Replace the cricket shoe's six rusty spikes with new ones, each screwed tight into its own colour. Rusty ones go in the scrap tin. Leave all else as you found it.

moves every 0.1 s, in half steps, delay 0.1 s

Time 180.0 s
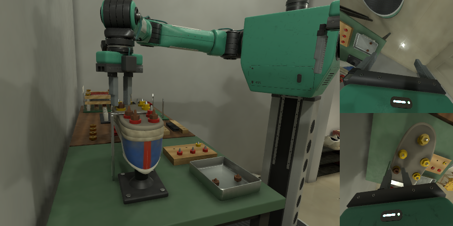C510 R470526390500600500564500576028e477466484 L587499355500600500570500429110e677447330

hold
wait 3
R500498504
hold
hold
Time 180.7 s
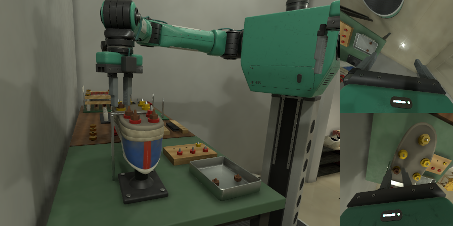C510 R470526390500600500564500577028e477466484 L587499355500600500570500429110e677447330

hold
R503502504
R502506505500498500472
R500506504
hold
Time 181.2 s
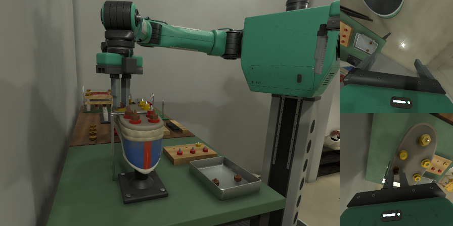C510 R470527391500600500564500577015e477466485 L587499355500600500570500429110e677447330

hold
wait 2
R502502505500478500500
R502502505500450500500
R502502505500416500500
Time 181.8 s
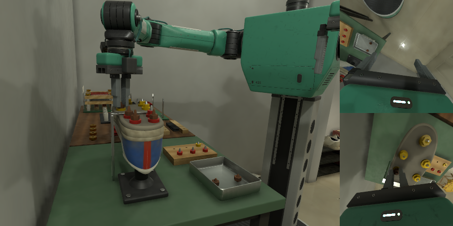C510 R470527391500600500559501581015e476466485 L587499355500600500570500429110e677447330

R502502505502392501500e502504496
R502502505501380503500
R502502505501378503500
R502502505502378501500
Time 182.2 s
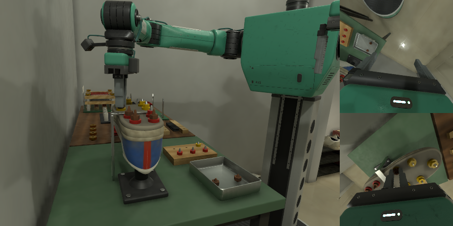C510 R470527391500600499491501600015e476466485 L587499355500600500570500429110e677447330

R502502505502378501500
R502502505500376500500
R502502505500376500500e502500496
R502502505501378503500
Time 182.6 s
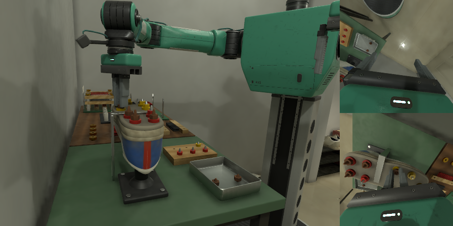C510 R470527390500600499417500555015e476468485 L587499355500600500570500429110e677447330

R502502505501378503500
R502502505502378501500
R502502505502376501500
R502502505502376501500
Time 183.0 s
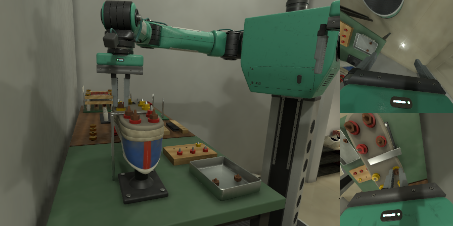C510 R470527390500600499405500470015e476467485 L587499355500600500570500429110e677447330

R500502504500378500500
R500502504499378502500
R500502504501378503500
R500502504501376503500e502500492
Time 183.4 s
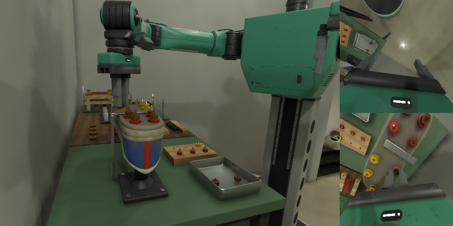C510 R470527390500600499464499407015e476469485 L587499355500600500570500429110e677447330

R500502504502378501500
R500502504499378502500
R500502504499382502500
R500502504501404503500
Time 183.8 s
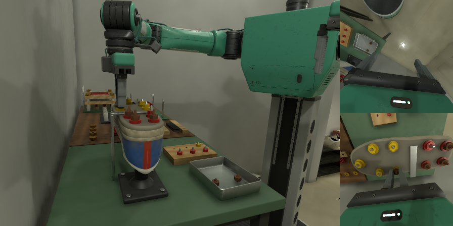C510 R470527391500600499551499414015e476469485 L587499355500600500570500429110e677447330

R500502504502432501510
R500502504500464500500
hold
hold
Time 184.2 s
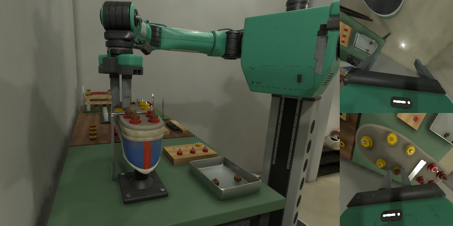C510 R470527391500600500587500451025e476469485 L587499355500600500570500429110e677447330

hold
hold
R501498503500548500500
R501498503500598500500
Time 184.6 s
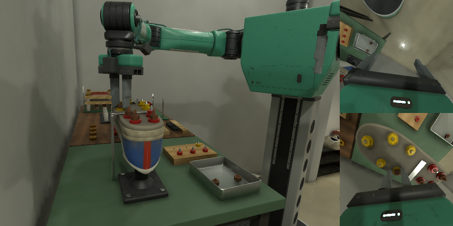C510 R470527391500600500585500448025e476469485 L587499355500600500570500429110e677447330

R501498503500618500500e503492495
R501498503498620499500
R501498503499622497500
R501498503499622497500
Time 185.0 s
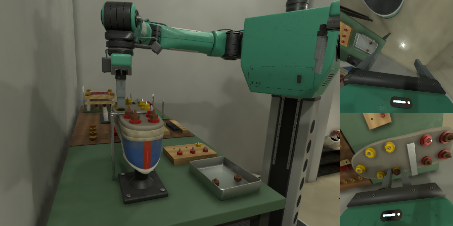C510 R470527391500600500516500401025e476468485 L587499355500600500570500429110e677447330

R501498503500622500500
R501498503500620500500
R502498501498620499500
R501498503498622499500
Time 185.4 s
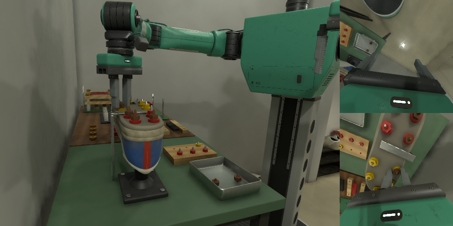C510 R470527391500600500432500426025e476468485 L587499355500600500570500429110e677447330

R501498503499622497500
R501498503499622497500e502494492
R501498503500622500500
R501498503500620500500
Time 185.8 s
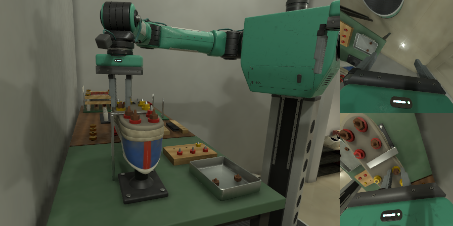C510 R470527391500600500400500507025e476468485 L587499355500600500570500429110e677447330

R502498501498620499500
R502498501498622499500
R501498503499620497500
R501498503501620498500
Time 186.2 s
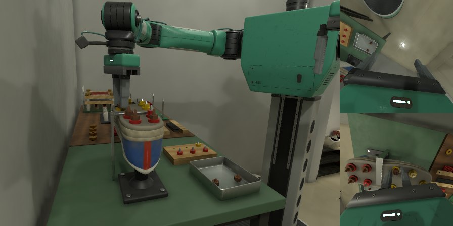C510 R470527391500600499443500582025e476467485 L587499355500600500570500429110e677447330

R501498503501622498500
R501498503500622500500e503492495
R501498503498620499500
R501498503498618499500
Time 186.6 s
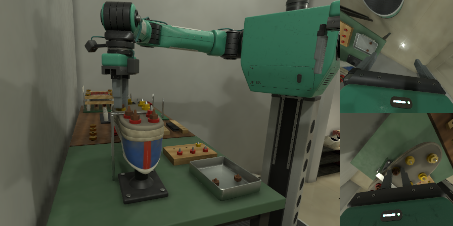C510 R470527391500600500529500596025e476466485 L587499355500600500570500429110e677447330

R501498503501604498500
R501498503501584498500
R501498503500550500500
R501498503500518500475
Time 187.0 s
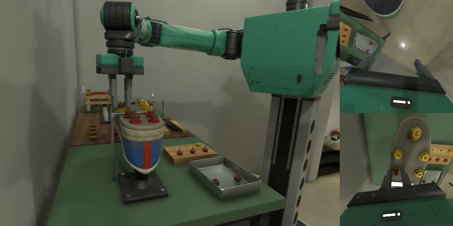C510 R470527391500600500584500554025e477465485 L587499355500600500570500429110e677447330

hold
hold
hold
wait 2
R503498504500450500500
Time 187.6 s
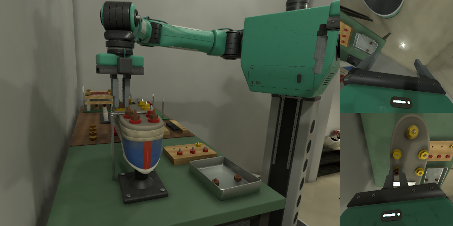C510 R470527391500600500586500552015e477465485 L587499355500600500570500429110e677447330

R503498504499400502500
R503498504499380502500
R503498504502378501500
R503498504502378501500
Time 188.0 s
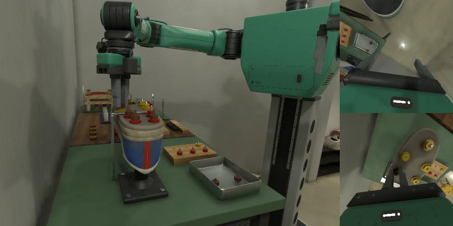C510 R470527391500600499544501590015e476466485 L587499355500600500570500429110e677447330

R505498504500378500500e502500492
R505498504499378502500
R504498506501376503500
R504498506502376501500
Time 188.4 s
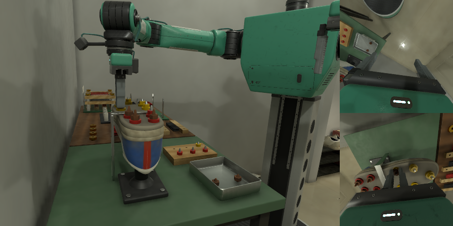C510 R470527390500600499458501591015e476466485 L587499355500600500570500429110e677447330

R504498506502378501500
R503498508502378501500
R503498508502378501500
R501498507502378501500
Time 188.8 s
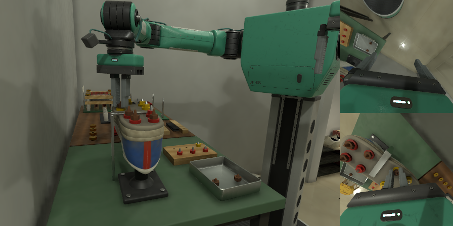C510 R470527390500600499403500523015e476467485 L587499355500600500570500429110e677447330

R501498507501378503500
R501498507501376503500
R500498509502378501500e502498496
R498498508502378501500
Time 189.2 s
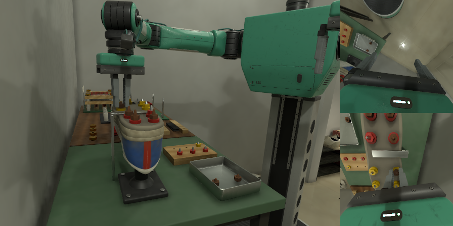C510 R470527390500600499421499438015e476468485 L587499355500600500570500429110e677447330

R499498506501378503500
R499498506501376503500
R497498505501378503500
R497498505499376502500
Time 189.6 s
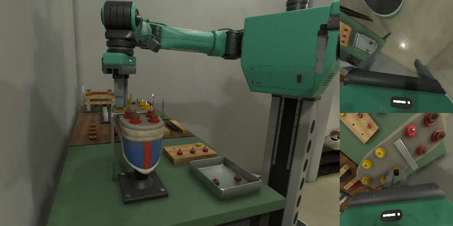C510 R470527390500600500499500400015e476468485 L587499355500600500570500429110e677447330

R497498505499380502500
R498498504501394503500
R498498504501414503510
R498498504499448502500
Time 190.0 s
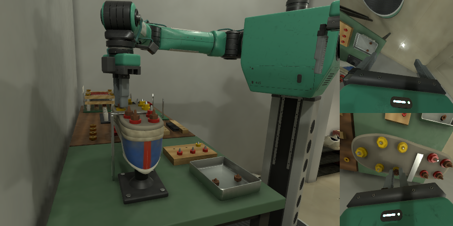C510 R470527391500600500575500433015e476469485 L587499355500600500570500429110e677447330

hold
hold
hold
R501498503500500500500
hold
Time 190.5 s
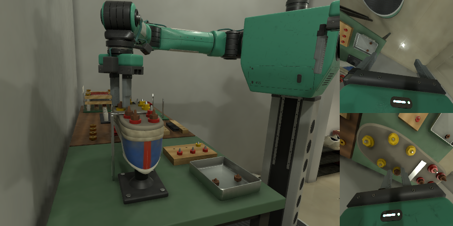C510 R470527391500600500588500452025e476469485 L587499355500600500570500429110e677447330

hold
R502498501500550500500e503496495
R502498501498600499500
R501498503498620499500
R501500503499622497500
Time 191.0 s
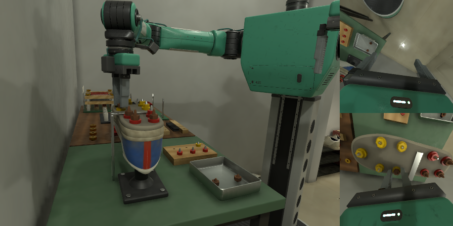C510 R470527391500600499557500418025e476469485 L587499355500600500570500429110e677447330

R501498503499620497500
R501498503501620498500e503496495
R501498503500620500500
R502498501500622500500
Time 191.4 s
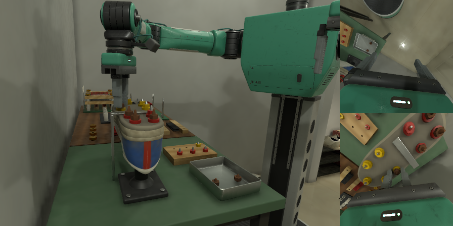C510 R470527391500600500472500404025e476468485 L587499355500600500570500429110e677447330

R501498503498622499500
R501498503498620499500
R501498503499620497500e502498496
R501498503499622497500
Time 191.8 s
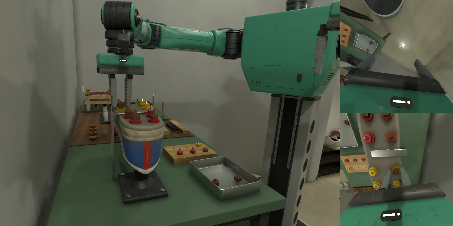C510 R470527391500600500407500463025e476468485 L587499355500600500570500429110e677447330

R501498503500620500500
R501498503500620500500
R501498503498620499500
R501498503498622499500e502494496
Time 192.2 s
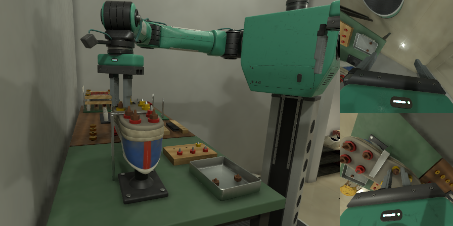C510 R470527391500600500413500549025e476467485 L587499355500600500570500429110e677447330

R501498503501622498500
R502496501501620498500
R502498501498620499500
R501500503498622499500
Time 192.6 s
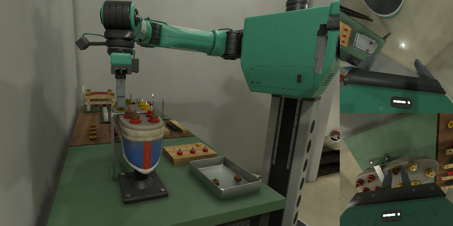C510 R470527391500600500484500599025e476466485 L587499355500600500570500429110e677447330

R500498504501622498500
R501498503501618498500
R502498501500604500500
R502498501498586499500e502494496
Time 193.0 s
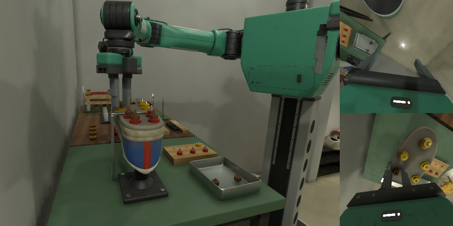C510 R470527391500600500565500576025e476466485 L587499355500600500570500429110e677447330

R501498503498550499500
R500498504500518500475
R501498503
hold
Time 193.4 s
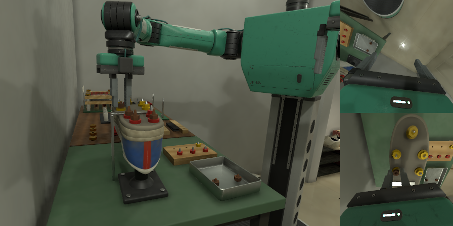C510 R470527391500600499586501552016e476465485 L587499355500600500570500429110e677447330

hold
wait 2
R503498504500450500500
R503498504500400500500
R503498504500380500500
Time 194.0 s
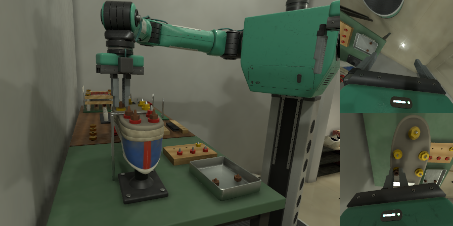C510 R470527391500600499578501563015e476465485 L587499355500600500570500429110e677447330

R503498504502378501500
R505498504501378503500
R505498504499378502500
R505498504500376500500
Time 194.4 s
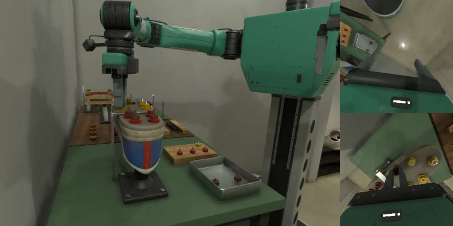C510 R470527391500600500500500600015e476466485 L587499355500600500570500429110e677447330

R504498506502376501500
R504498506502378501500e503498495
R504498506502378501500
R503498508502378501500
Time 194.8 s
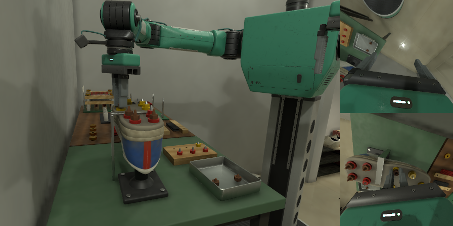C510 R470527390500600499422500563015e476467485 L587499355500600500570500429110e677447330

R503498508500376500500
R503498508500378500500
R501498507501378503500
R500498509501378503500
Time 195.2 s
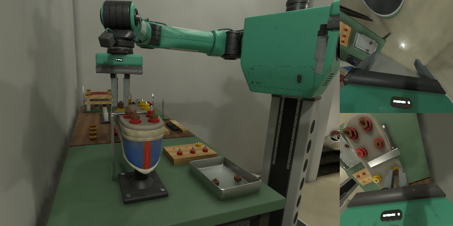C510 R470527390500600499402500478015e476468485 L587499355500600500570500429110e677447330

R500498509501376503500
R498498508501378503500
R498498508502378501500
R499498506501378503500e502498496
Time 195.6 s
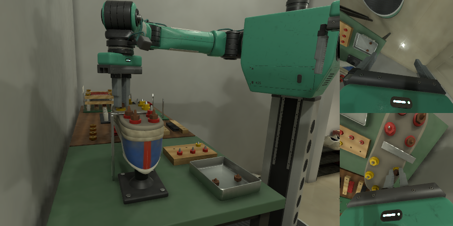C510 R470527390500600499457499410015e476469485 L587499355500600500570500429110e677447330

R497498505501378503500
R497498505501378503500
R497498505501380503500
R497498505499394502500
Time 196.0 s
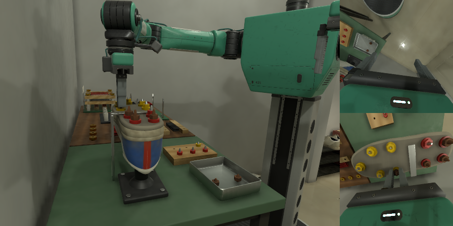C510 R470527391500600500543500410015e476468485 L587499355500600500570500429110e677447330

R498498504499416502510
R498498504499450502500
hold
hold
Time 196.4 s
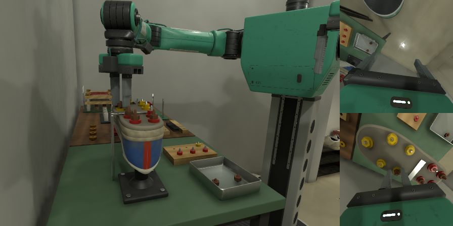C510 R470527391500600500587500452025e476469485 L587499355500600500570500429110e677447330

hold
hold
R501498503500550500500
R501498503500600500500
R502498501498620499500e502496496
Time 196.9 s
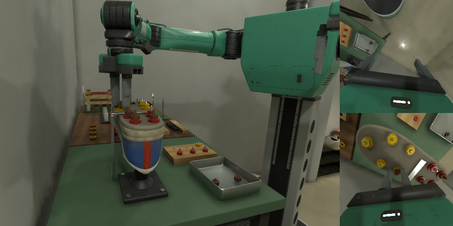C510 R470527391500600500581500441025e476469485 L587499355500600500570500429110e677447330

R502498501499620497500
R501496503499620497500
R501498503501622498500
R501498503500622500500
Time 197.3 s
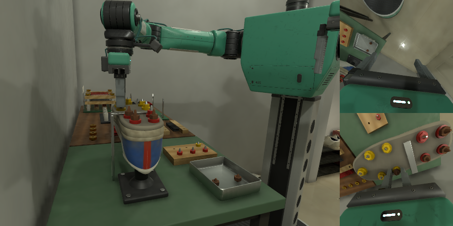C510 R470527391500600500505500400025e476468485 L587499355500600500570500429110e677447330

R501498503498622499500
R501498503498620499500e501498498
R501498503499620497500
R501498503501622498500
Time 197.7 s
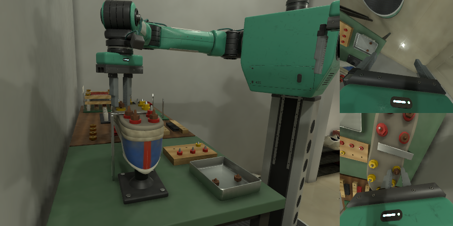C510 R470527391500600500425500434025e476468485 L587499355500600500570500429110e677447330

R501500503500622500500
R501498503500622500500e503492495
R501496503498620499500
R501496503498620499500
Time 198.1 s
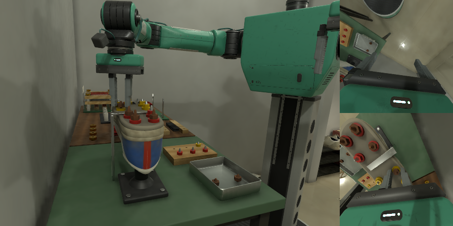C510 R470527391500600500402500517025e476467485 L587499355500600500570500429110e677447330

R502498501498620499500
R501500503501622498500
R501498503501622498500
R501498503500622500500
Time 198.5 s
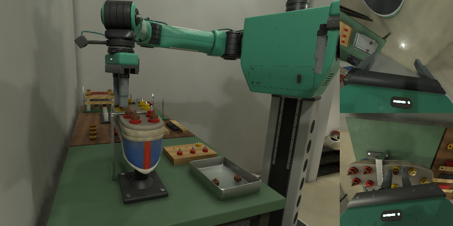C510 R470527391500600500452500588025e476466485 L587499355500600500570500429110e677447330

R502498501498620499500
R501498503498620499500
R501498503499618497500e502496496
R501498503501606498500
